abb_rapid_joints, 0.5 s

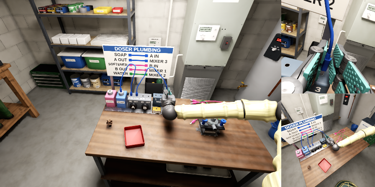R joints 81 57 71 115 -14 76 110, 835 -323 146, 96 -26 -13, -26 -96 -1, 15. Torso joints 732. Camera 135 -16 731, 76 -13 -63, -17 -98 0
MoveAbsJ [81.3,57.0,71.2,115.4,-13.6,75.6,110.3], vmax, fine, tool0;
g_MoveTo 15.0;
Set_torso [731.8];

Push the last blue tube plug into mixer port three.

MoveAbsJ [81.0,56.7,71.0,114.4,-13.9,75.0,110.8], vmax, fine, tool0;
g_MoveTo 0.0;
